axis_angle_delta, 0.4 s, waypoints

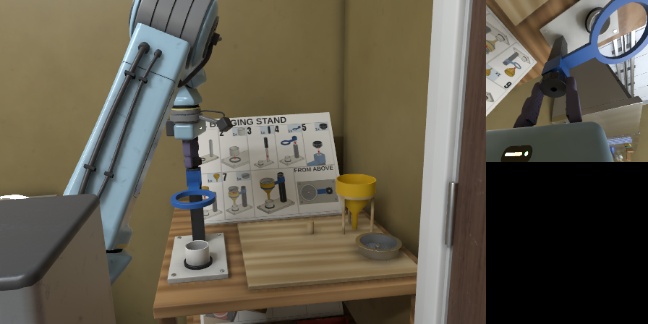R 523 -148 1060, 1 1 -100, -96 27 0, 36. Base. Camera -346 -194 1258, 97 -8 -23, -9 -99 -5

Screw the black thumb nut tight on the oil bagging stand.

position: 0.9 1.0 -0.1; rotation: 0.00 0.01 -1.00 48.3; gripper: 2.7
